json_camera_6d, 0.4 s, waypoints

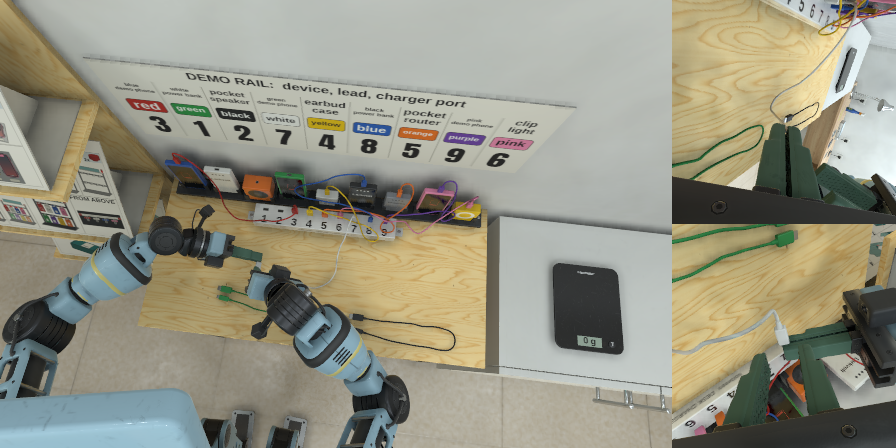R -162 112 971, -40 -21 89, -86 -25 -44, 26. L -190 78 1028, 85 26 45, 50 -19 -84, 1. Base. Camera 1123, 0 -30 -95
{"right": {"position": [-0.162, 0.112, 0.971], "rotation": [-0.314, 0.946, 0.084, -0.863, -0.247, -0.441], "gripper": 0.026}, "left": {"position": [-0.190, 0.078, 1.028], "rotation": [0.132, -0.947, 0.292, 0.502, -0.190, -0.844], "gripper": 0.001}, "base": [0.000, 0.000, 0.000]}

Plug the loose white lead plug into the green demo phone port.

{"right": {"position": [-0.180, 0.107, 1.013], "rotation": [-0.338, 0.939, 0.068, -0.838, -0.267, -0.476], "gripper": 0.023}, "left": {"position": [-0.190, 0.078, 1.029], "rotation": [0.134, -0.946, 0.294, 0.501, -0.191, -0.844], "gripper": 0.000}, "base": [0.000, 0.000, 0.000]}
